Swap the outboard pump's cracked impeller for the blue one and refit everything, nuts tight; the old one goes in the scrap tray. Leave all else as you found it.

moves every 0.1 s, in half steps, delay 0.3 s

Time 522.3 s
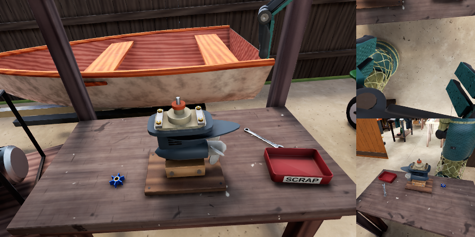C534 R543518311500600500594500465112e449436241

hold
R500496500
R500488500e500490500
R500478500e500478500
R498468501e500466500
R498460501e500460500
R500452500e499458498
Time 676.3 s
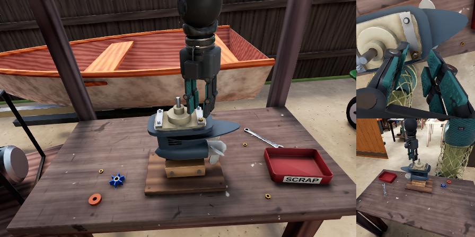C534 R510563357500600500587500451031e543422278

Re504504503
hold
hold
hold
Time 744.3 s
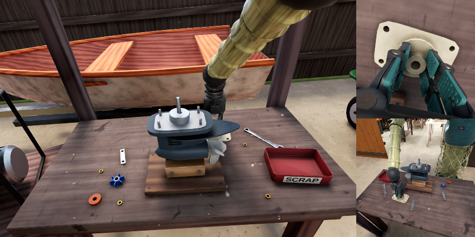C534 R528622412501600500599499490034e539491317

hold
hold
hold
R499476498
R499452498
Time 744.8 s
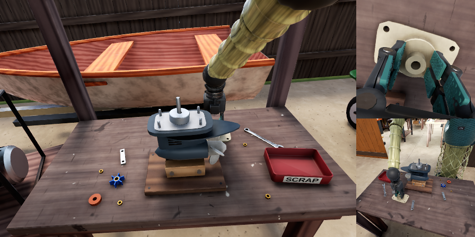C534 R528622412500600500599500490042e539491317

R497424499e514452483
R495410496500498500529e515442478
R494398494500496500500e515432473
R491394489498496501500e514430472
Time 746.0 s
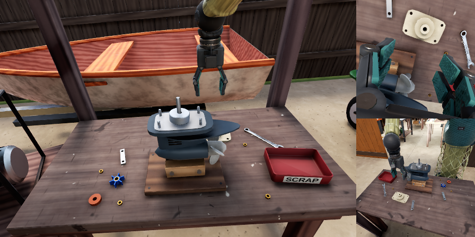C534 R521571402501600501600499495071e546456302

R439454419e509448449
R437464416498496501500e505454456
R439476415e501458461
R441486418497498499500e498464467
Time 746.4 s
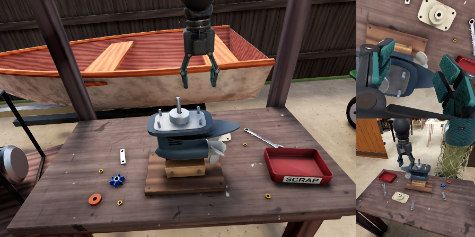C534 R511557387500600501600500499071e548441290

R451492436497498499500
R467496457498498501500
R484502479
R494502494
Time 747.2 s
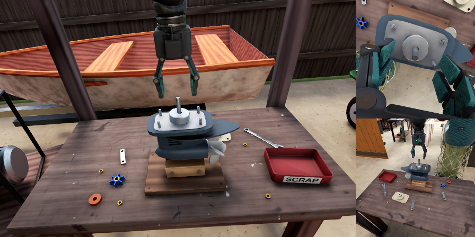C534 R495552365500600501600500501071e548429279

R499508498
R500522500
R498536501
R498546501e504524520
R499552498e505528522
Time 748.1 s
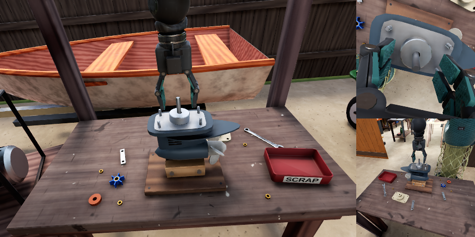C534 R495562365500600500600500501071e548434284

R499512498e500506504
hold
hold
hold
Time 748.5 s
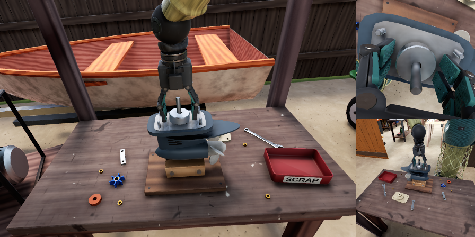C534 R495572365500600500600500501071e548438288

hold
R500500500498500501460
R500500500498500501460
R500500500500500500460
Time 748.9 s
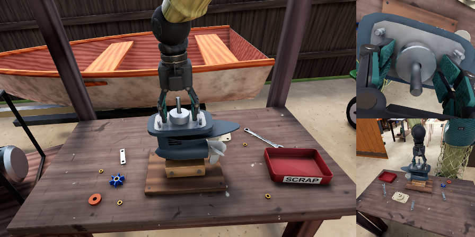C534 R495572365500600500600500501071e548438288

R499500498500500500460
R499498498500500500490
R499498498500500500490
R499498498500500500490
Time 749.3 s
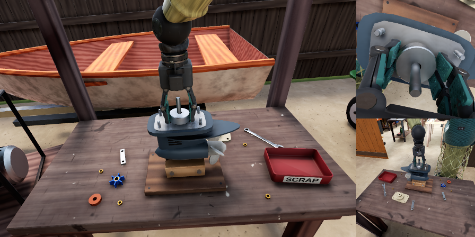C534 R495572365500600500600500501056e548438288

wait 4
R500484500
R500466500
R499452498
R499446498
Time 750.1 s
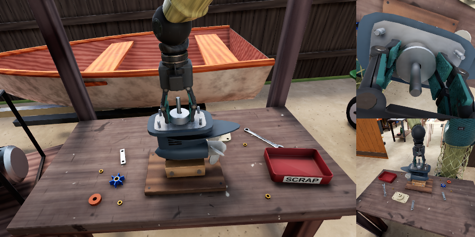C534 R495572365500600500600500501055e548438288

R500448500
R498450501e505482476
R500452500e506484478
R497452502e503484480
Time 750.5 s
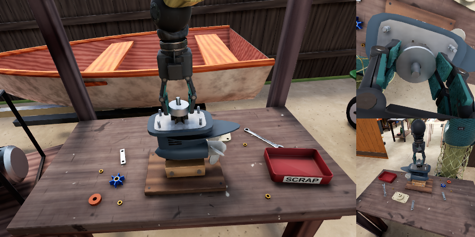C534 R495563364500600500600500501055e548434284

R486456512500498500500
R473464529
R453480551500496500500
R438498569500494500500e450510567
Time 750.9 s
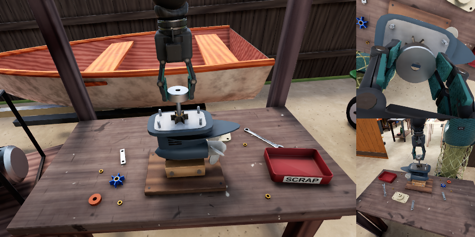C534 R495553365499600500600501501055e549430279

R430508576500494500500e446520576
R430516576502494499500e443524575
R433524574503494501500e442530573
R432532572503492501500e442538573
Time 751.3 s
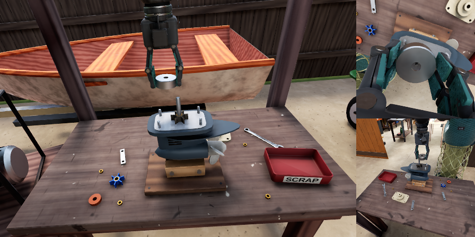C534 R486548375500600500600500504055e541429288

R436542570503492501500
R439552568501492502500
R444562561500492500500
R449572556502492499500e449562560
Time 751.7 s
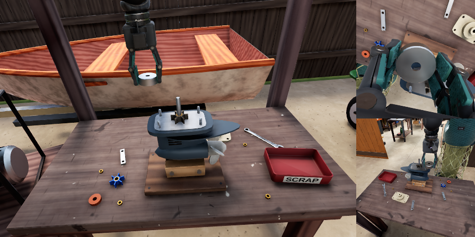C534 R471553390500600499600500509055e528436304

R456580549503492501500e458566553
R462586542503492501500e461568549
R468592536503492501500e463570545
R474596531503492501500e465570540
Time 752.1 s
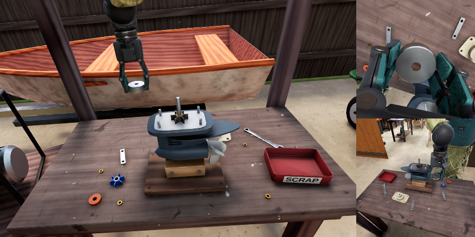C534 R458566404500600499599500515055e515448318

R479600523502492499500e469574535
R483600519502492499500e473572529
R490602515503494501500e474574528
R492604511503494501500e479576523
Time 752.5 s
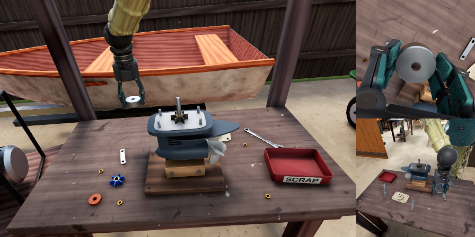C534 R451586412500600499598501521055e506463328

R495602507502494499500e480574518
R496596505502494499500e481572515
R498576501
R502554499
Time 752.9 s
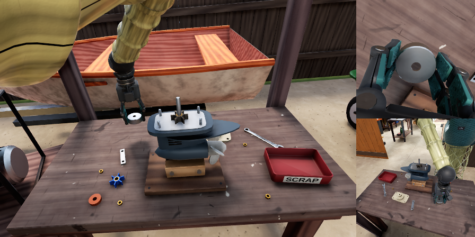C534 R447608416500600499597501526055e500480334

R502532499
R501522497
R500514500
R500512500
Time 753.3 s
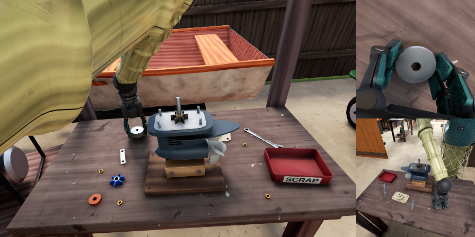C534 R447625417500600500596500529055e497493337

R500508500
hold
hold
hold
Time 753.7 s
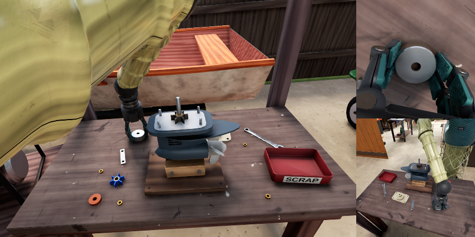C534 R447628416500600500596500529055e496495337

R499502498
R498500497498500501516
hold
hold
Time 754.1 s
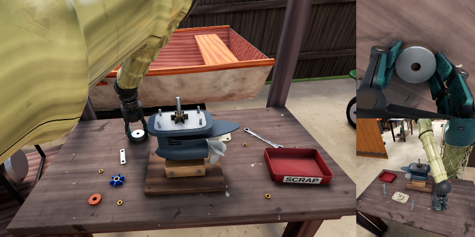C534 R447628416501600500596499529055e495495337

hold
hold
hold
R500474500
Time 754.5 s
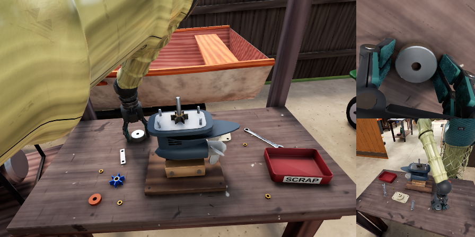C534 R447628416500600500596500529071e495495337

R500446500e514460492
R502422499e517444490
R503416496500496500486e522440486
R506406494e525436484
R509402491500496500500e526432481
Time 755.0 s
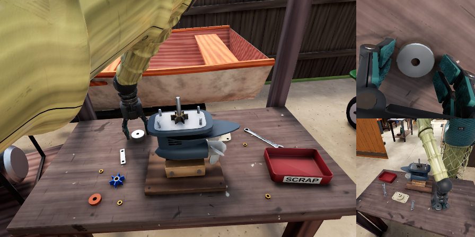C534 R447623416500600500596500529071e497491336

R513396486500494500500e528424476
R517400481498494501500e530428472
R522404474497492499500e536432466
R529406470497492499500e541436463
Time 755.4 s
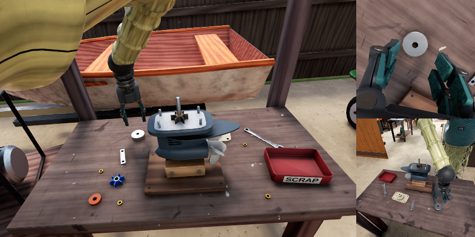C534 R448603415500600501595500531057e502476333

R534410463500494500500e550434454
R541414454500494500500e552436450
R547424449498492501500e555442447
R552432446497492499500e557448443
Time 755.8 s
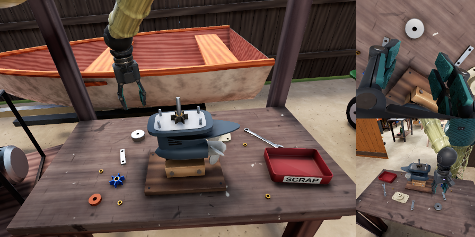C534 R453582410500600500593500536057e510461326

R557442438497494499500e562454438
R560450435497494499500e564460435
R564458430500492500500e565464432
R567466426500492500500e565470427
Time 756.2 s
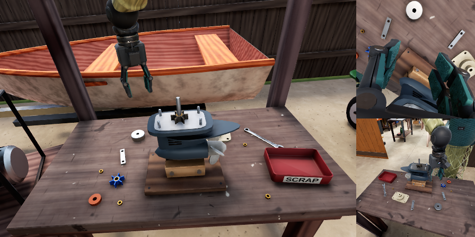C534 R463565399500600501591500541057e523447314

R567476426497494499500e565478427
R568482428497496499500e563486428
R568488428497496499500e560488428
R562492431497496499500e555494430
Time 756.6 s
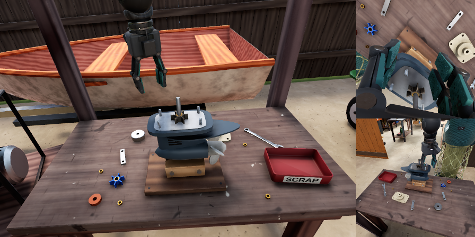C534 R477555384500600501589499546057e537438299

R548496446497496499500
R532500466
R515502485
R504502495
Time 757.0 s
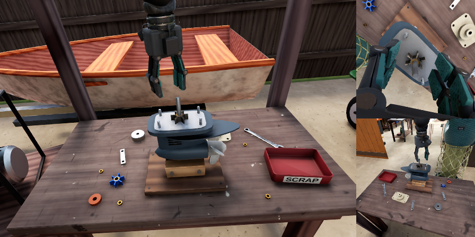C534 R491552369500600501587500549057e551436283

R500500500500500500500
hold
hold
R500510500
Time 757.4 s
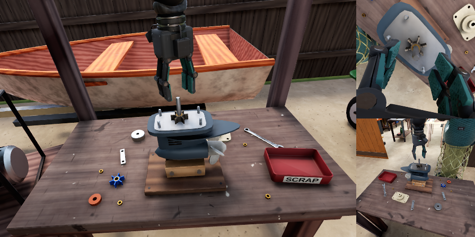C534 R495552365500600500587500550057e554436278

R498522501
R498534501
R500544500e503520517
R500554500e503526521
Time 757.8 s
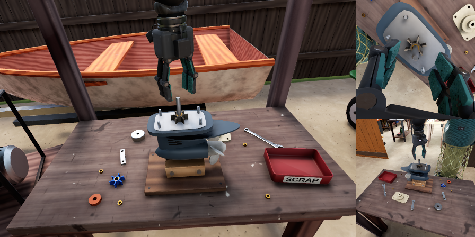C534 R496553364500600500587500550057e555436279

R500560500e499524523
R500556500e497524523
R499546498e499520519
R497524499
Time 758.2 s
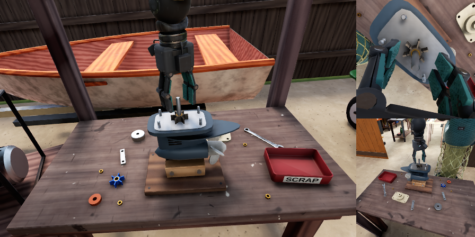C534 R495562365500600500587500550057e554440283

hold
hold
hold
R500500500
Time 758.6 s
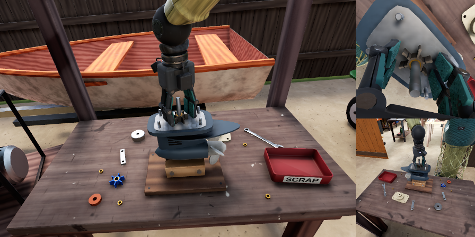C534 R496572365500600500587500550057e554444287

R500500500500500500460
R500500500500500500460
R497500499500500500460
R497500499500500500460
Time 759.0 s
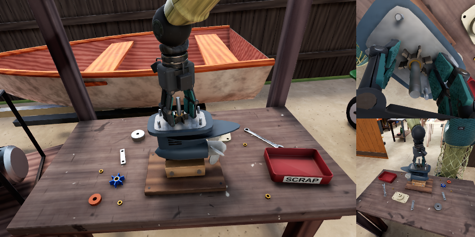C534 R496572365500600500587500550057e554444287

R500500500500500500490
R500500500500500500490
R500498500500500500490
hold
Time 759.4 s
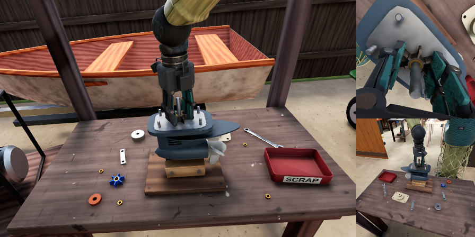C534 R495572365500600500587500550041e554444287

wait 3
R500482500
R500464500
R500450500
R498446501e503480477
R498444501e505482476
R500440500e503482477
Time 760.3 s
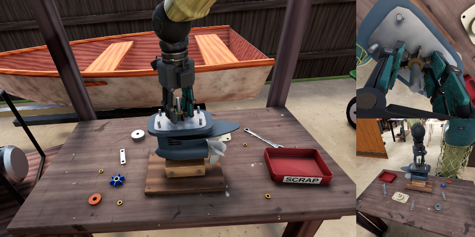C534 R496569365500600500587500550041e554442285

R500438500
R502442499
R521448500500502500500
R545462495500504500500
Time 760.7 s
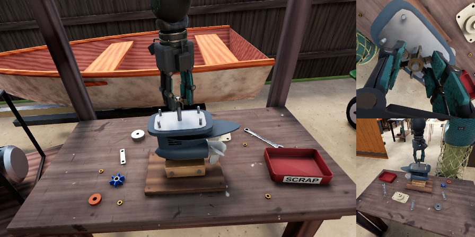C534 R495558365500600500587500550041e555439281

R577486494500506500500e537512455
R599500493500508500500e544524452
R610506492500510500500e544526451
R610506492499512498500e540524453
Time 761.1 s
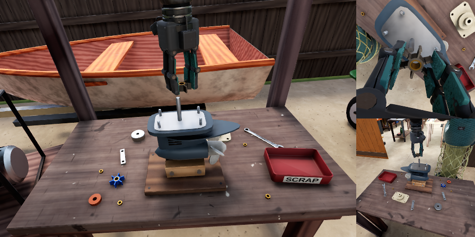C534 R500548364500600500587500548041e557435274

R607512491499512498500e535526460
R606516494501514497500e532528464
R605524492501514497500e530530467
R605530492499514498500e527532471
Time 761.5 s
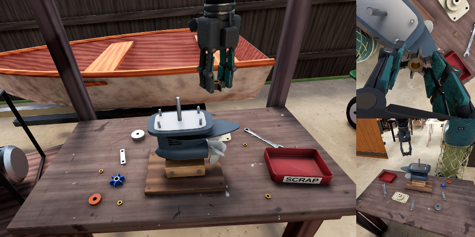C534 R523549363499600500591501542041e567440263

R604538493499514498500e524534477
R599544493500514500500
R595552493502514499500
R590562493501514497500e519538496
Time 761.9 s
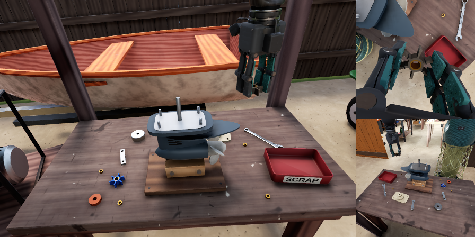C534 R547554362499600500595501532041e574447256

R581572494501514497500e516542505
R573580496500514500500e511542512
R562588496502512499500e508544518
R551594497501512497500e506546524
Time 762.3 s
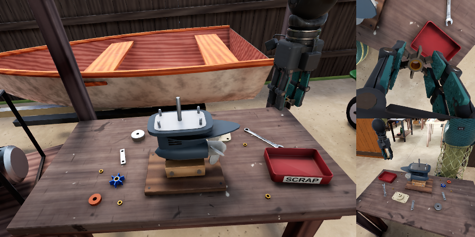C534 R568565361499600500597501522041e579455253

R539600496501512497500e505550529
R530602500502510499500e502552533
R520606498502510499500e497548536
R512600500502510499500e495548537
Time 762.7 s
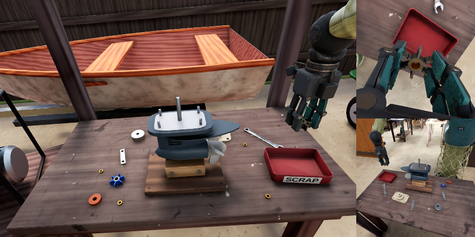C534 R583584360500600500599500512041e581465257

R504582500502506499500e496542530
R498558501502504499500e497532523
R496536500
R496526500
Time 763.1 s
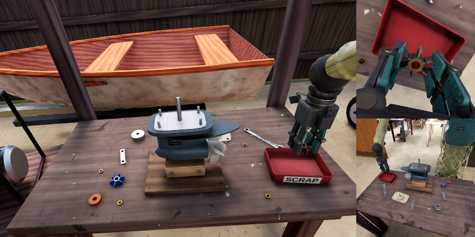C534 R589607360500600500600500504041e580476265

R496522500
R497522499
R498522501
R498522501
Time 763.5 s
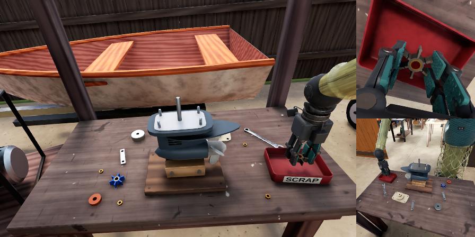C534 R589617360500600500600500503041e580482269

R498522501
R498522501
R499522498
R499518498
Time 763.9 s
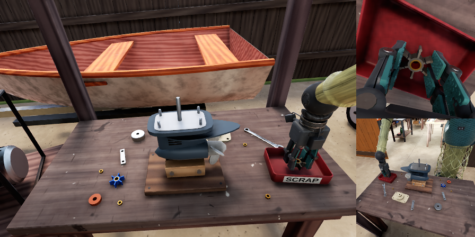C534 R589623360500600500600500503041e579484271

R500510500
hold
hold
R499502498
